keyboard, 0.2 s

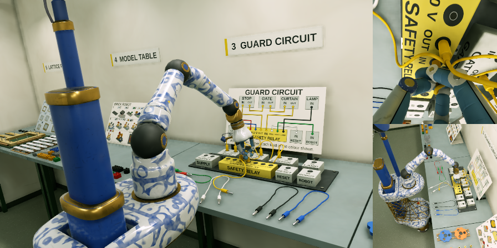R 232 510 1324, 26 96 -8, 79 -17 59, 22, tips 0 12 132, 1 -22 132, 23 1 126. Base. Camera 1322, -3 24 97, 99 12 0

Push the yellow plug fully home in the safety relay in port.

> x16 thumb 0 -2 0 index 1 -1 0 middle 1 -1 0
